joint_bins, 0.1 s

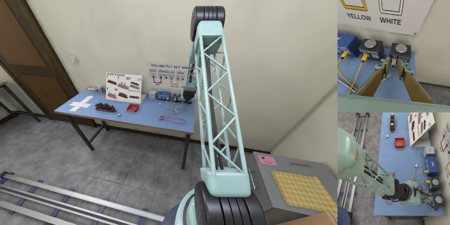R joints 33 52 110 9 -27 -1, 826 -549 66, 55 -44 -71, -66 -75 -4, 27. Torso joints 151. Base. Camera 51 164 789, 64 -41 -65, -54 -84 0

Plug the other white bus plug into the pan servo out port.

128 126 129 128 128 128 39 128 128 128 128
